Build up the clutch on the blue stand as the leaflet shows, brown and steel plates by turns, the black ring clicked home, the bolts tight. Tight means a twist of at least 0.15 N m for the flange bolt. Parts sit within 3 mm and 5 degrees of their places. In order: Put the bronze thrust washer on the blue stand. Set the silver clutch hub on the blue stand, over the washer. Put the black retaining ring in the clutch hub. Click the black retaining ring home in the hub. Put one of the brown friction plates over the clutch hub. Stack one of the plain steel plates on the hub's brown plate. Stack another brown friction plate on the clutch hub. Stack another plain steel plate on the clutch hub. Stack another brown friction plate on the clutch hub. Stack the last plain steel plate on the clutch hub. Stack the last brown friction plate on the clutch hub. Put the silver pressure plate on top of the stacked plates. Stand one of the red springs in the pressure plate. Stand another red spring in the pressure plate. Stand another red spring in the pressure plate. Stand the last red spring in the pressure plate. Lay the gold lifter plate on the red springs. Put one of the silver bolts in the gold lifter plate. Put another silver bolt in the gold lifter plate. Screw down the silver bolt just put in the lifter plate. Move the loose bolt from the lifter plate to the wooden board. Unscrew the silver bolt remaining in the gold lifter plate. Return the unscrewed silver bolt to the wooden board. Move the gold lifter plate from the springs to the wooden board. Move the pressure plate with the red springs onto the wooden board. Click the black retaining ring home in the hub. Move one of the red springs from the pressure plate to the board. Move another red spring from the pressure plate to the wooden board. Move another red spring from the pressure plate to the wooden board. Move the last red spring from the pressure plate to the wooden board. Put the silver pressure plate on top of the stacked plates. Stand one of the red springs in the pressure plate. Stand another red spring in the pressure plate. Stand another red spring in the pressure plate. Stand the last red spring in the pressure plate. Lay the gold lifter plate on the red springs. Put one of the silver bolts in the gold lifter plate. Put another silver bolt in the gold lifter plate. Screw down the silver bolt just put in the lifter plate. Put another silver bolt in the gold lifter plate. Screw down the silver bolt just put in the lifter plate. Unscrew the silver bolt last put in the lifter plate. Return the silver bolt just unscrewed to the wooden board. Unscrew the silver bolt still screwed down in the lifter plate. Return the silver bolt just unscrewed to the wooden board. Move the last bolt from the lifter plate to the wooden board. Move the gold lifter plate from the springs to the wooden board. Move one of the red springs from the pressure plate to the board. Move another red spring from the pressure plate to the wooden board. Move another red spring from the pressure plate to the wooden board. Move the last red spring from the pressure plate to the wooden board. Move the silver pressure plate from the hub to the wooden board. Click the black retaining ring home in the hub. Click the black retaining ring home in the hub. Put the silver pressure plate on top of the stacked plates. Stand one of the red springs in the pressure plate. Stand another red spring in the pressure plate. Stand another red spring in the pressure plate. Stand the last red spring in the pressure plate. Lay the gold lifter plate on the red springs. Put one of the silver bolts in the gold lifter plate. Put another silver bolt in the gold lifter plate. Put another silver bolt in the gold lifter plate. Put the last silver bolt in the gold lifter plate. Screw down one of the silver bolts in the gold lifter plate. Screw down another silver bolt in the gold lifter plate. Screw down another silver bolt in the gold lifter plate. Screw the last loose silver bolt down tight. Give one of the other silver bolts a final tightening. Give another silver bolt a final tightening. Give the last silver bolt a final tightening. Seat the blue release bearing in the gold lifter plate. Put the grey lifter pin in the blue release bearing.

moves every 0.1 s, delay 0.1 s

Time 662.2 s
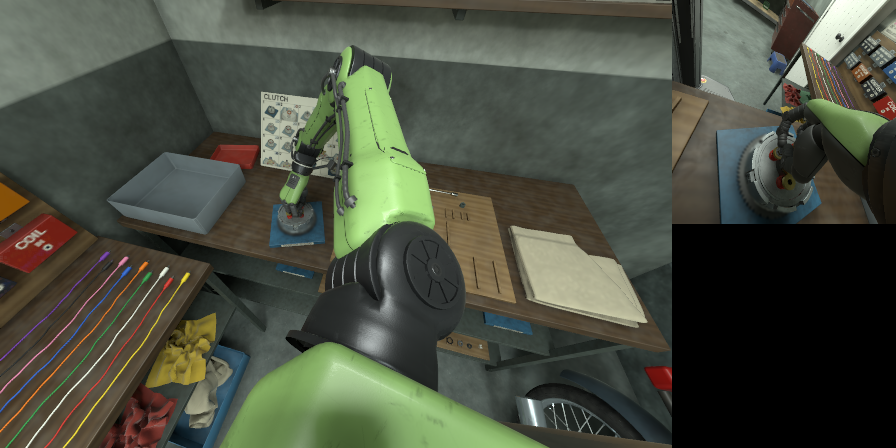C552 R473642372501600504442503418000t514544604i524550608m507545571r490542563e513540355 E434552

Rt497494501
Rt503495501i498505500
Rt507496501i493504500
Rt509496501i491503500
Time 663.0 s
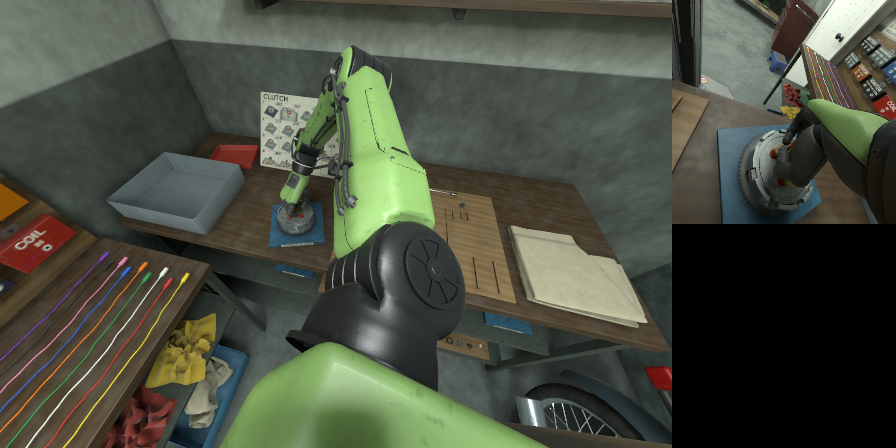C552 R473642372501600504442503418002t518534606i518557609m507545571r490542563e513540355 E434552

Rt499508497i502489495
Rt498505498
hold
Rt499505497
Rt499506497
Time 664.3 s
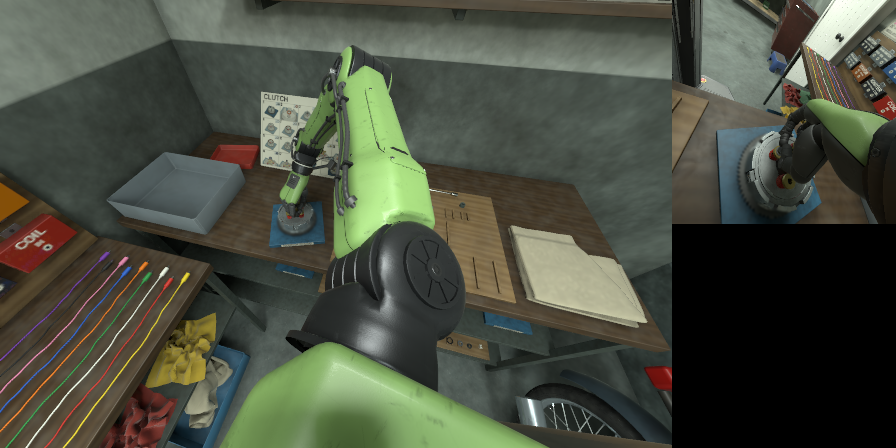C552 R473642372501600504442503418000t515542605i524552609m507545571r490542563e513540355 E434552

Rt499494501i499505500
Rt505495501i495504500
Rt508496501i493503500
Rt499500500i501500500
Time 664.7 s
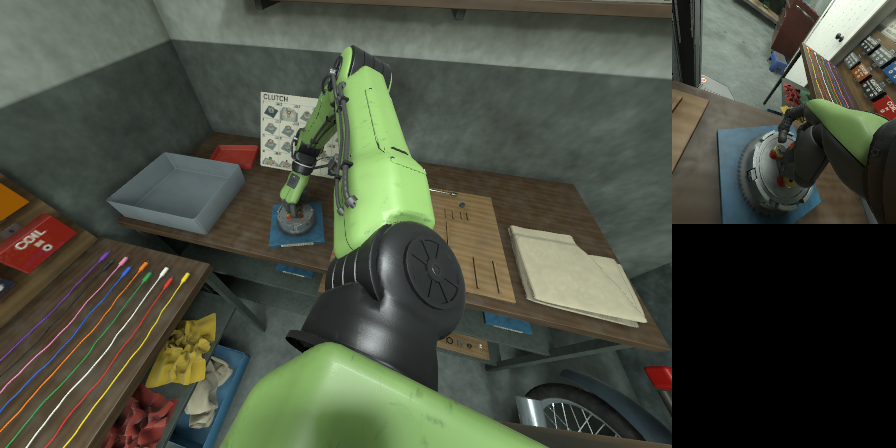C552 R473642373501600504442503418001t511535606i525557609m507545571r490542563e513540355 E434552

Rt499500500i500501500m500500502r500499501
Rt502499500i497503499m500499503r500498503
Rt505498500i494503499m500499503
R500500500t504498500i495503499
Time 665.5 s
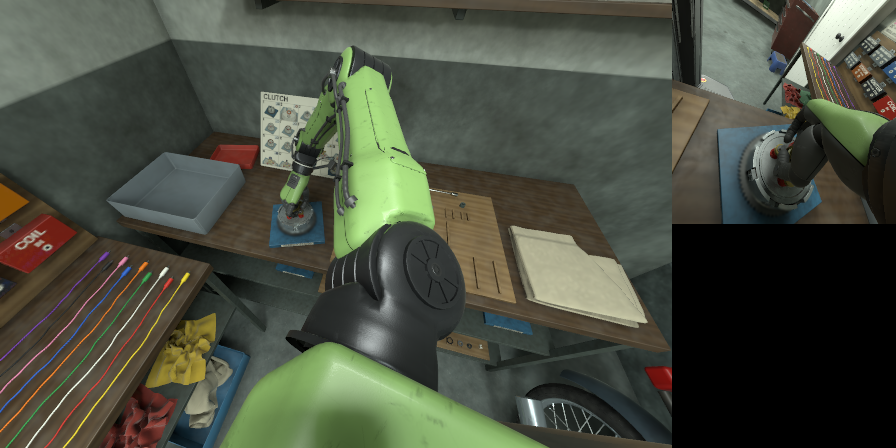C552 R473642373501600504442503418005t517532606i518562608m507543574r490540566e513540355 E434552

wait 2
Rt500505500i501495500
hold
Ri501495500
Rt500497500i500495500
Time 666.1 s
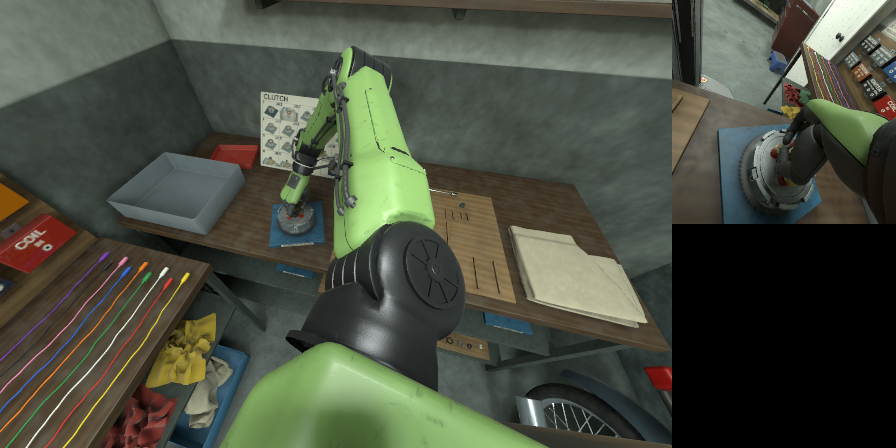C552 R473642373501600504442504418000t517536606i519558608m507543574r490540566e513540355 E434552

Rt500498499i500499499
Rt501502498i501496497m500500499r500500499
Rm500500497r500500497
Ri501496498
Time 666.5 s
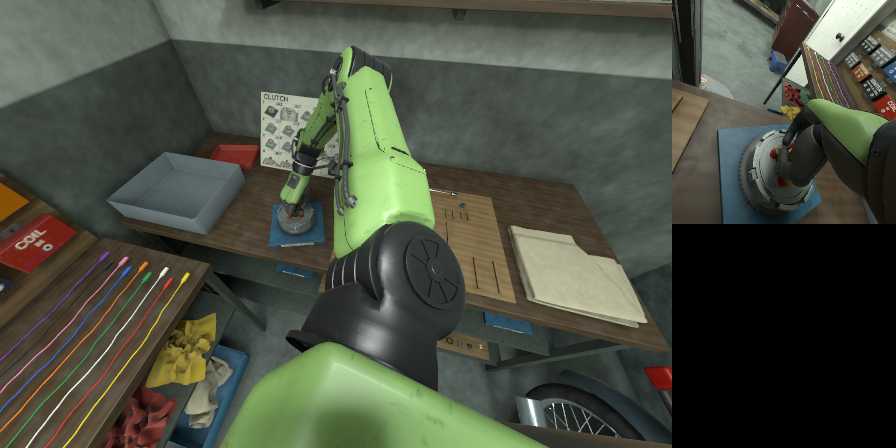C552 R473642373501600504442504418000t518534606i519556608m507544574r490540565e513540355 E434552

Rt500504499i500495498m500500497r500500497
Rt500505498i500494497m500500497r500500497
Ri501493497m500500497
Ri501494497m500500497r500500497
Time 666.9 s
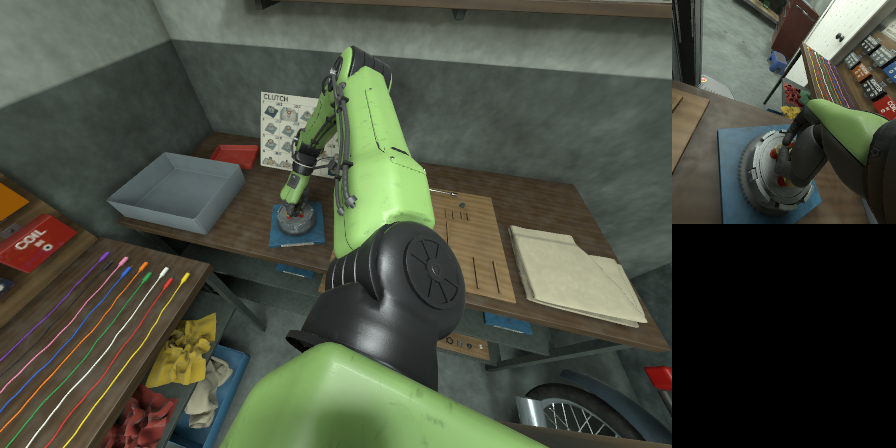C552 R473642373501600504442504418000t517535606i519556608m507544569r490540561e513540355 E434552

Rt501504499i501495498m500500497r500501497
Rt501505498i501494497m500500497
Rt500506497m500500497r500501498
Rt501507497i502493496r500501498
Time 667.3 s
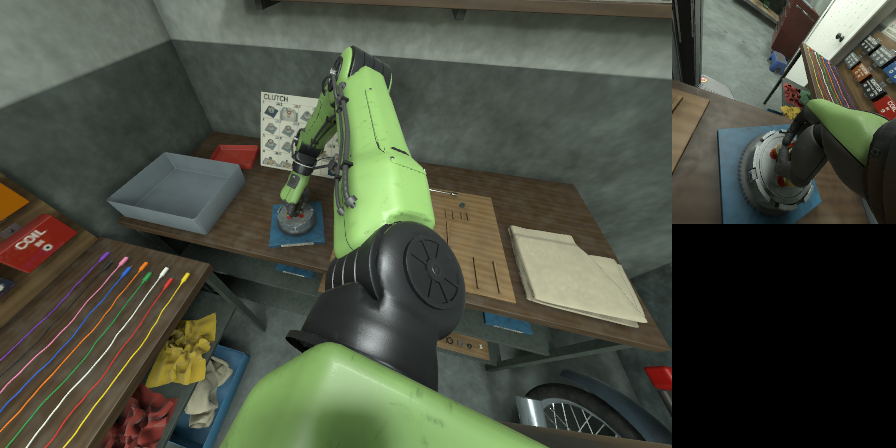C552 R473642373501600504442504418000t518535606i519556608m507544566r490541558e513540355 E434552

Rt501508496i502492495m500501498
Rt501509496i502491495r500501499
Rt500509495
Rm500501499
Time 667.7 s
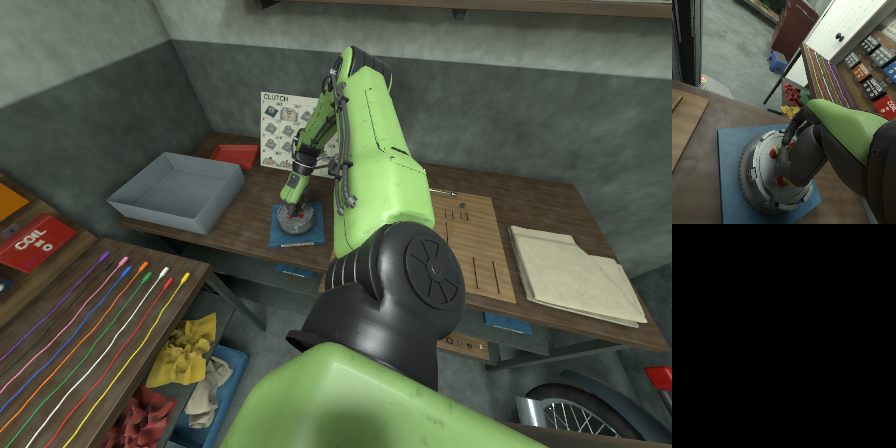C552 R473642373501600504442504418000t518535606i520556608m507545563r490542556e513540355 E434552

Ri500490494
hold
hold
Rt501506497i501495497m500500501r500500501
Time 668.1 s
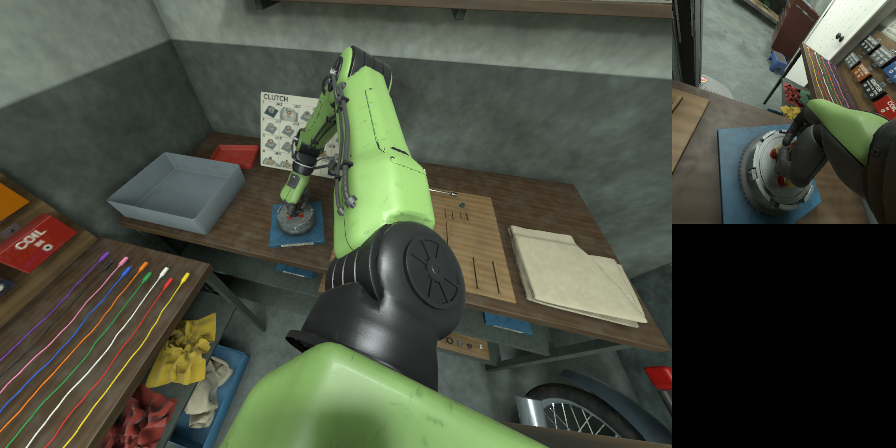C552 R473642373501600504442504418001t517535606i518556608m507545563r490543556e513540355 E434552

Rt500499500i500504500m500500502r500499502
Rt500498500i500505500m500500503r500499503
hold
Rt501498500m500499503r500500502
hold
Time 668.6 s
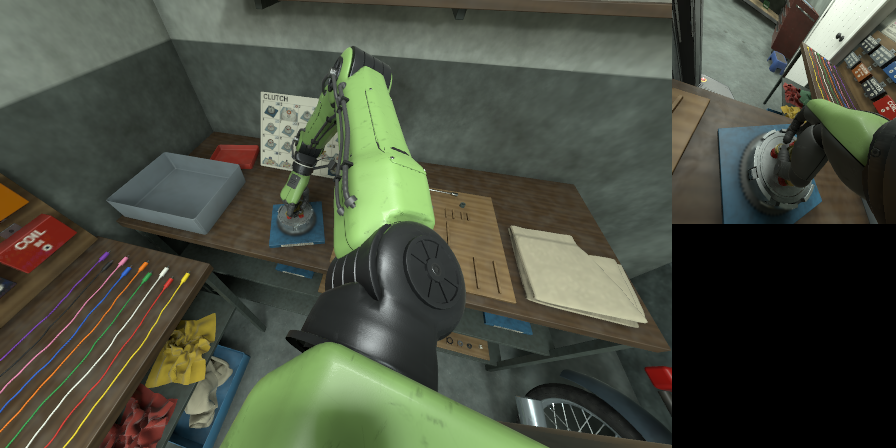C552 R473642373501600504442504418005t518533606i518561608m507545566r490542559e513540355 E434552

Ri500499500r500500502
Rt500503499i500495499m500500501
Rt500508497i501490497
Rt501512496i502487495m500500501
Rt499511496i502488495
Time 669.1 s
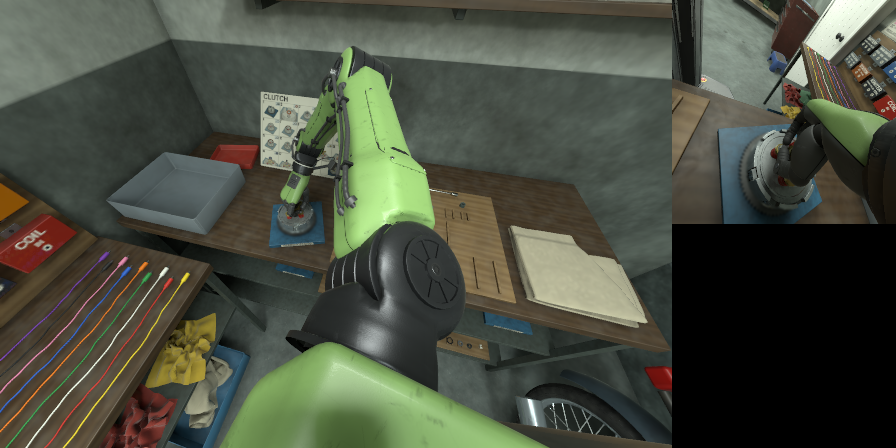C552 R473642373501600504442503418001t518535605i519557607m507544568r490542561e513540355 E434552

Rr500500501
Rt498511495
Rt498512494m500500501
hold
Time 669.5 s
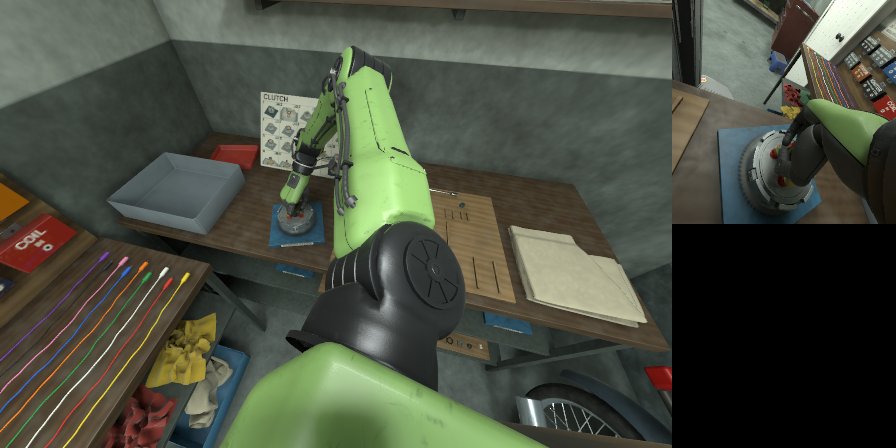C552 R473642373501600504442503418000t517535607i518556609m507544568r490542562e513540355 E434552

Rt499513493
hold
Rt500514493
Ri502489495
Rt495502499i507498500
Rt493500498i509500499
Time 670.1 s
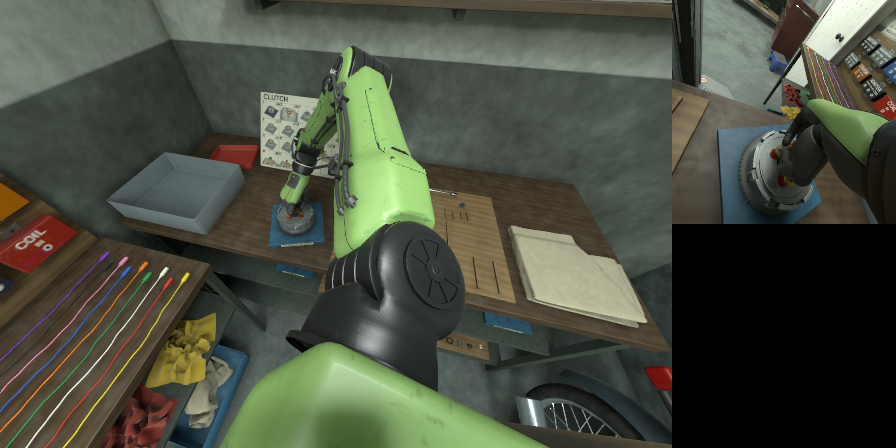C552 R473642373501600504442503418000t514536607i519556609m507544569r490542562e513540355 E434552

Rt493499499i508501499
Rt499497499i502503499
Rt503496500i496504500
Rt507496500i492504500
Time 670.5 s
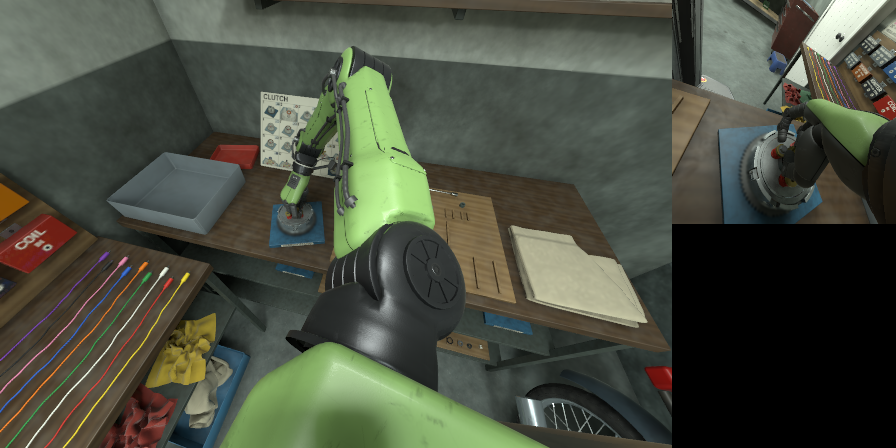C552 R473642373501600504442503418000t509536606i527557608m507544569r490542562e513540355 E434552

Rt509497500i492503500
Rt506501500i495499500
Rt503506498i499492498
Rt501511497i502487496
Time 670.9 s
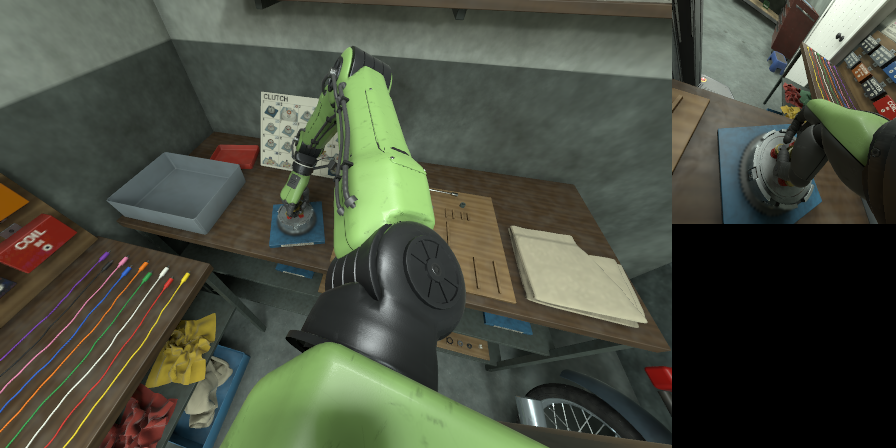C552 R473642373501600504442504418004t518533606i518560608m507544569r490542562e513540355 E434552

Rt499511496i503487495
hold
Rt499511495i500489494
Rt500511495i495492495
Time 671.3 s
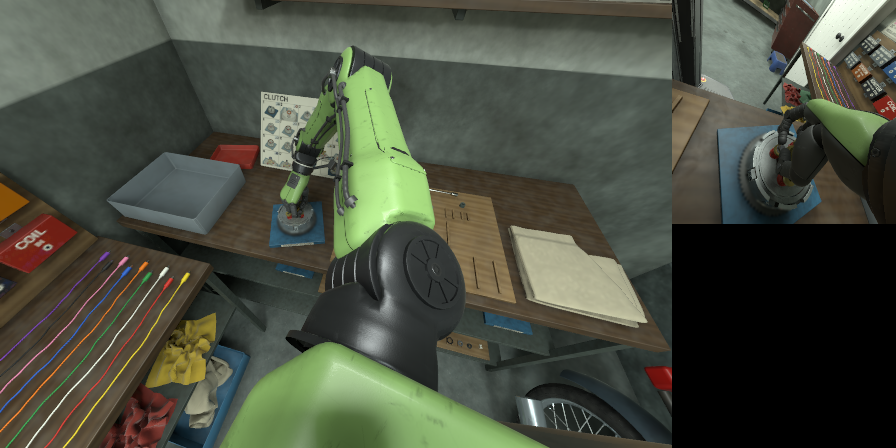C552 R473642373501600504442504418000t516536606i526554608m507544569r490542562e513540355 E434552

Ri496491494
Rt501512494i499489493
hold
Ri494490493
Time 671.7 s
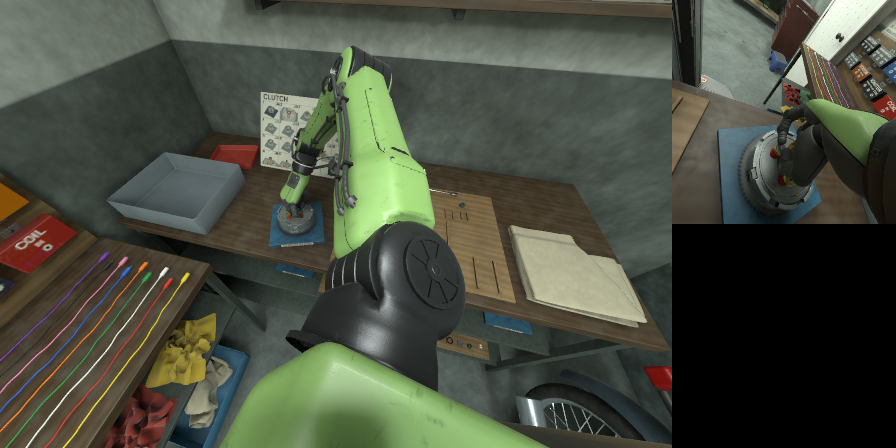C552 R473642373501600504442504418000t514537606i526553608m507544569r490542562e513540355 E434552

Rt502512495i494490494
Rt498501500i499500500
Rt497499500i500502500
Rt496498500i503503500
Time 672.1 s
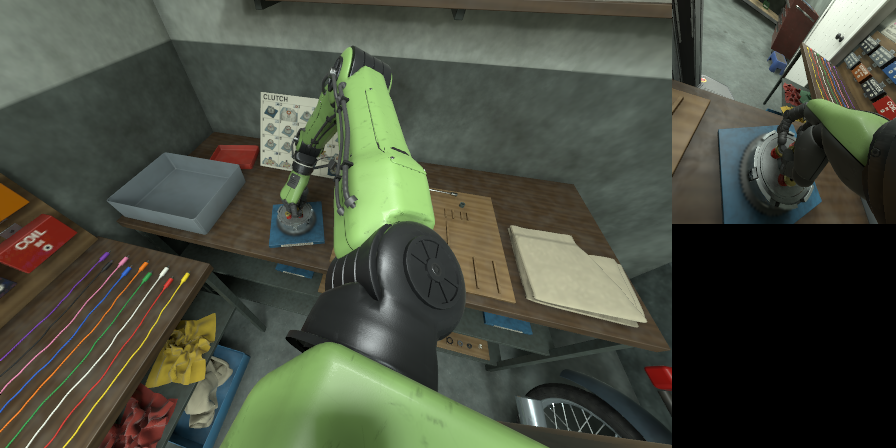C552 R473642373501600504442503418000t511537606i525553608m507544569r490542562e513540355 E434552

Rt498497500i502504500
Rt501497500i498504500
Rt506496500i493504500
Rt509497500i491503500
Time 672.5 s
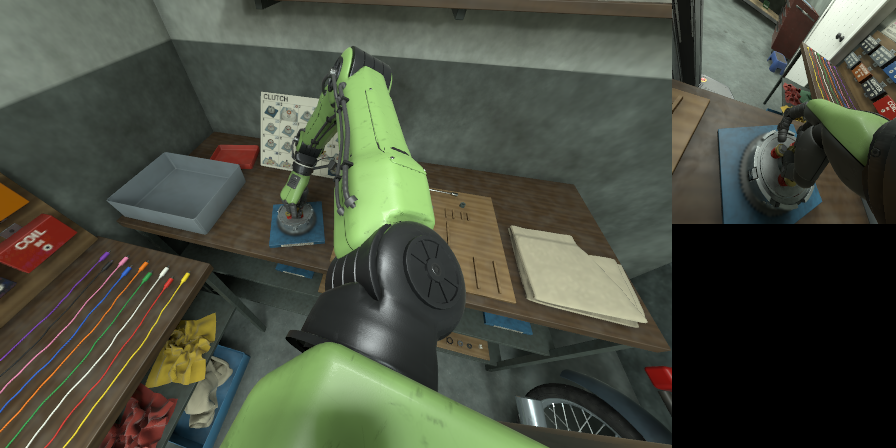C552 R473642373501600504442504418001t510535606i526558608m507544569r490542562e513540355 E434552

Rt508499500i494501500
Rt504504499i498495498
Rt501509497i501489496
Rt500512496i502487495
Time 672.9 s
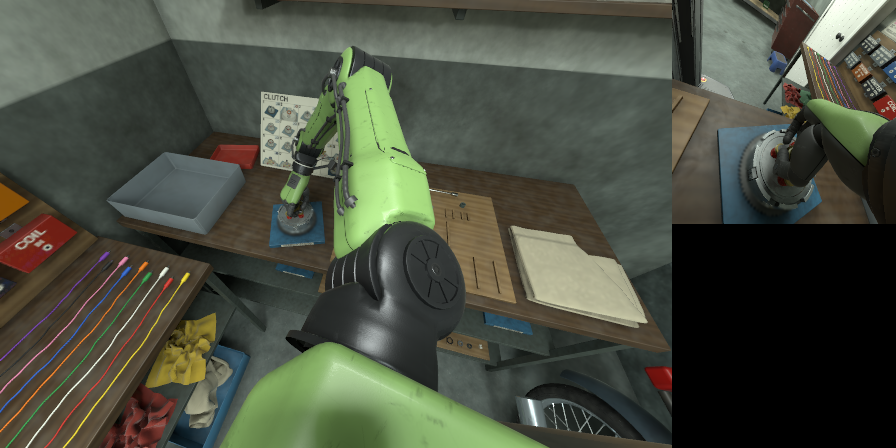C552 R473642373501600504442504418001t519535605i519557607m507544569r490542562e513540355 E434552

Rt498511496
Ri502489494
hold
Rt500512494i502489494
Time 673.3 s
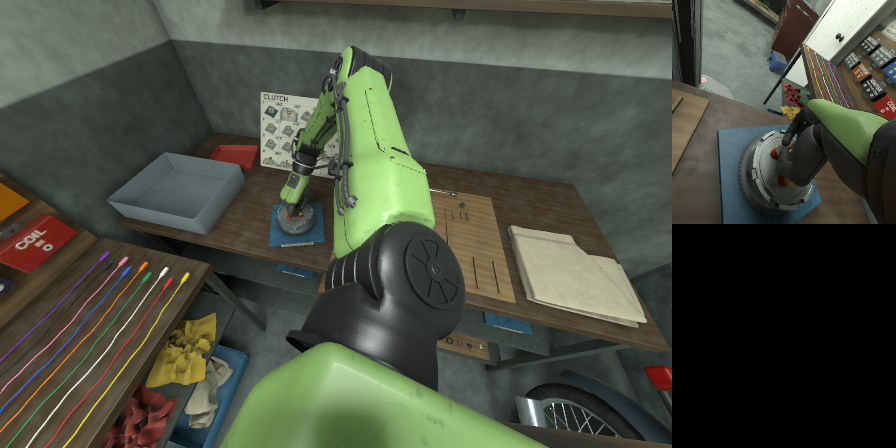C552 R473642373501600504442503418000t516536607i519556608m507544569r490542562e513540355 E434552

hold
Rt500513494
Ri499489494
hold
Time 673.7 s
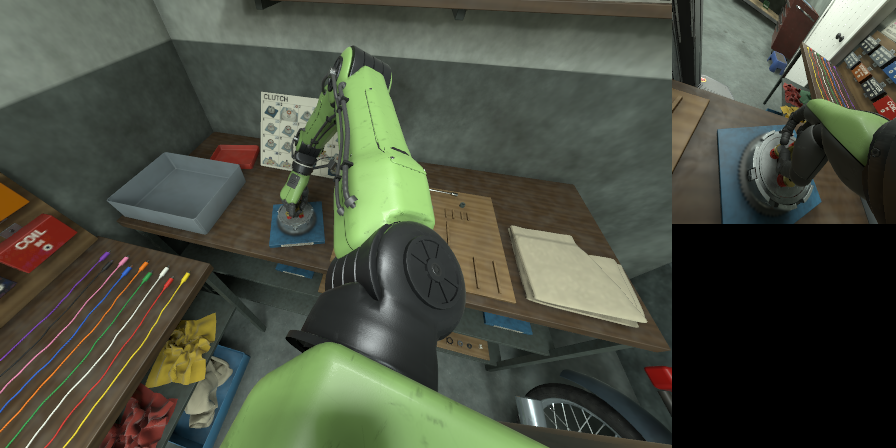C552 R473642373501600504442504418000t516536607i522555608m507544569r490542562e513540355 E434552

Ri497488493
Rt496500499i499501500
Rt494498499i502503500
Ri503503500
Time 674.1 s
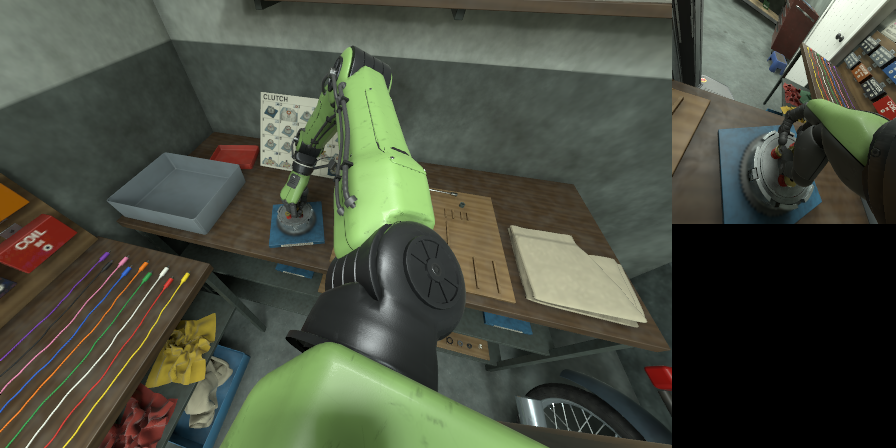C552 R473642373501600504442504418000t511537607i525554608m507544569r490542562e513540355 E434552

Rt500497500i501504500
Rt504497500i495505500
Rt508497500i492504500
Rt508498500i492503500
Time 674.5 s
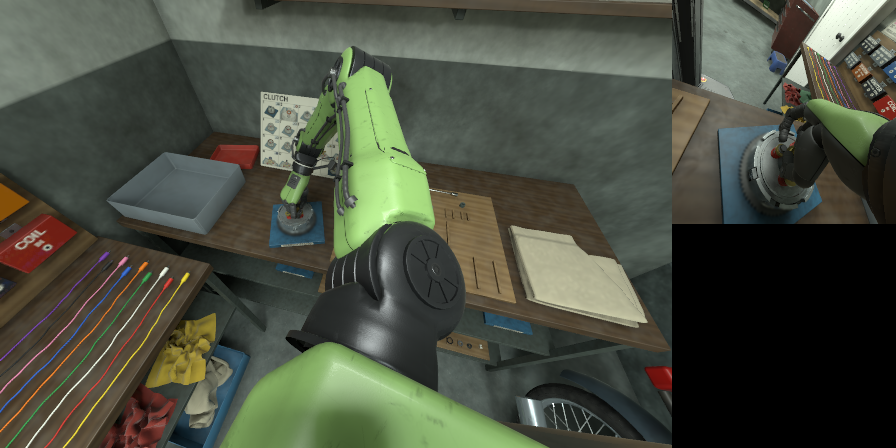C552 R473642373501600504442504418003t512534606i524559608m507544569r490542562e513540355 E434552

Rt505501499i496497499
Rt503507498i500491497
Rt501511496i502487495
Rt499511496i502488495
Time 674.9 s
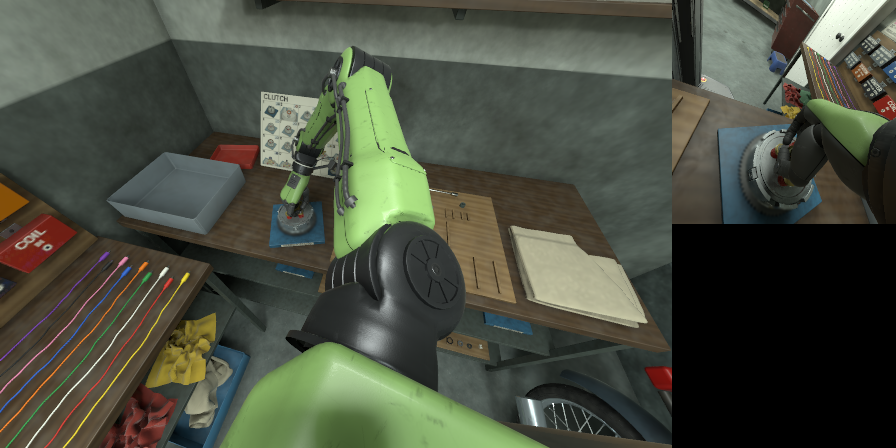C552 R473642373501600504442504418001t518535605i519557607m507544569r490542562e513540355 E434552

hold
hold
Rt499512494
hold
Rt499513494i502488494
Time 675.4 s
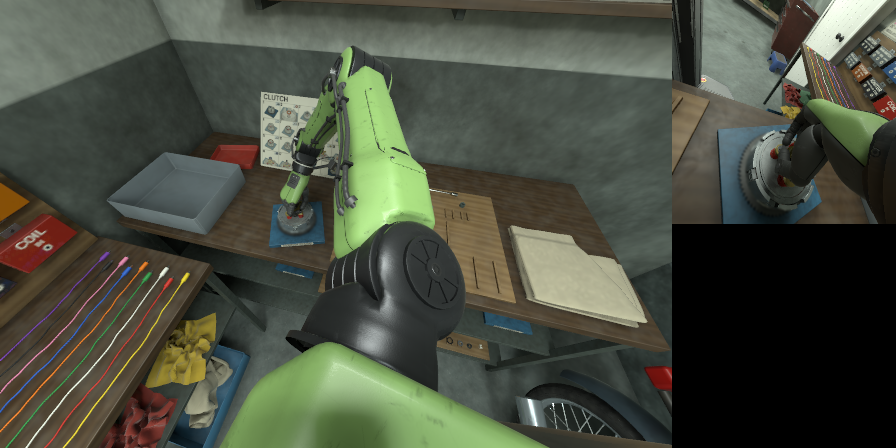C552 R473642373501600504442503418000t517535607i518556608m507544569r490542562e513540355 E434552

hold
hold
Rt501514494
Rt497502499i504498499
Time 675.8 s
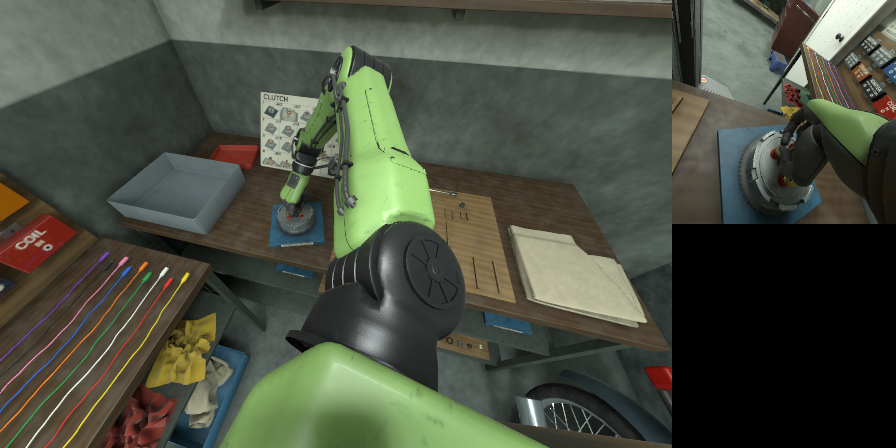C552 R473642373501600504442503418000t513536607i521555609m507544569r490542562e513540355 E434552

Rt495499499i506500499
Rt494498499i506502499
Rt498497499i503503500
Rt502497500i497504500
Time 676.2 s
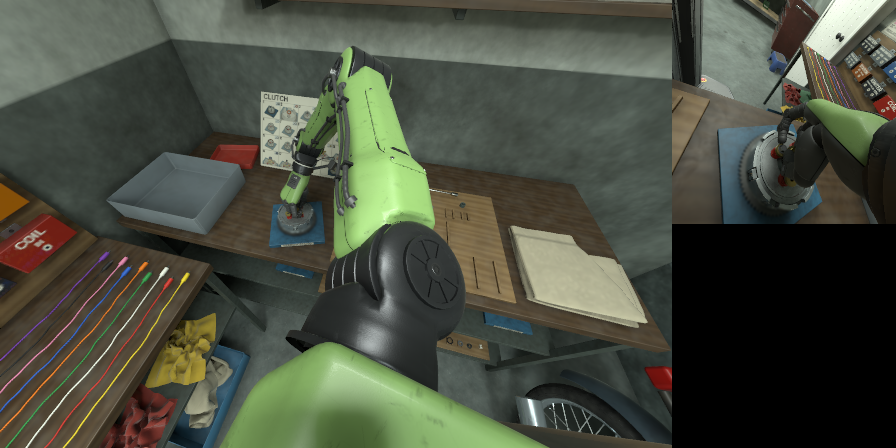C552 R473642372501600504442503418000t510536606i527556608m507544569r490542562e513540355 E434552

Rt507497500i493504500
Rt509498500i491503500
Rt507500500i495500500
Rt503504498i498494498
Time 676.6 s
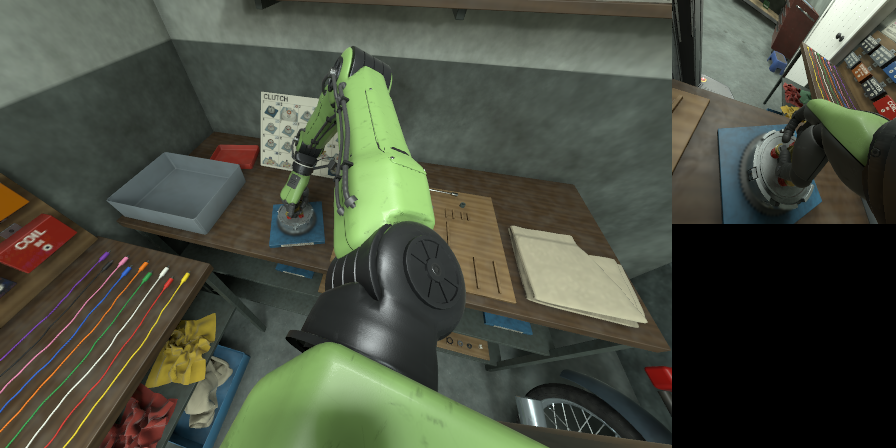C552 R473642373501600504442504418004t517533606i519560608m507544569r490542562e513540355 E434552

Rt501510496i501488496
Rt501512495i502487495
Rt498510496
Rt498511495i502489494
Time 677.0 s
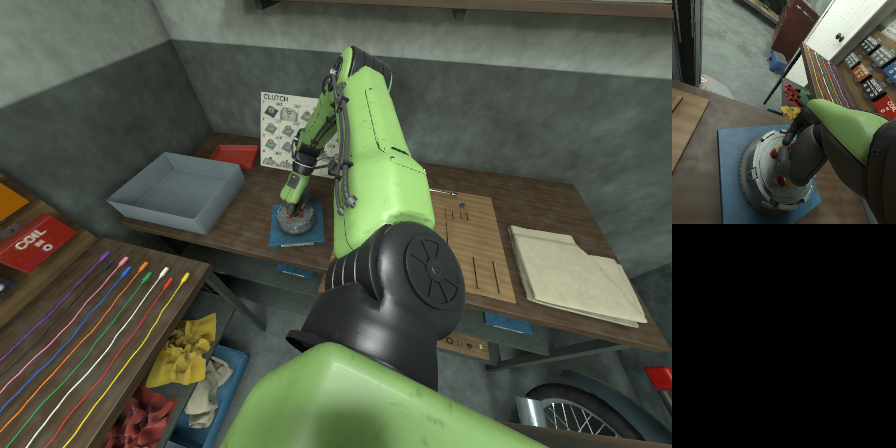C552 R473642373501600504442504418000t519535606i519556608m507544569r490542562e513540355 E434552

Ri502489494
Rt499511494
Rt499512494
hold
Rt499513494
Ri502489495
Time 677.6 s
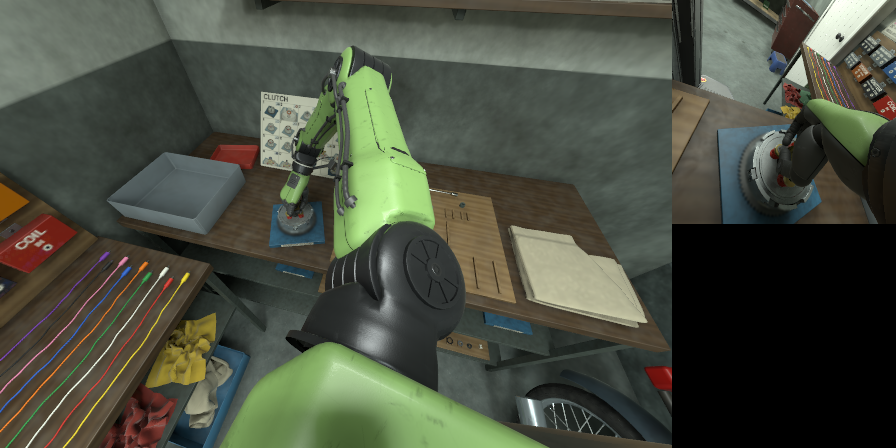C552 R473642373501600504442504418000t515536607i519556608m507544569r490542562e513540355 E434552

hold
Rt500508496i505493497
Rt495502498i507497499
Rt493498499i508501499
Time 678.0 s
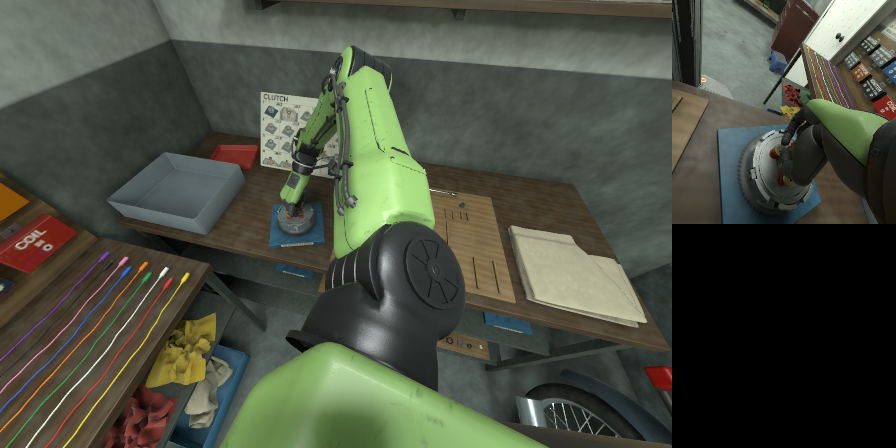C552 R473642373501600504442504418000t514537607i523556609m507544569r490542562e513540355 E434552

Rt495497499
Rt500496500i499505500
Rt505496500i495504500
Rt508497500i492504500
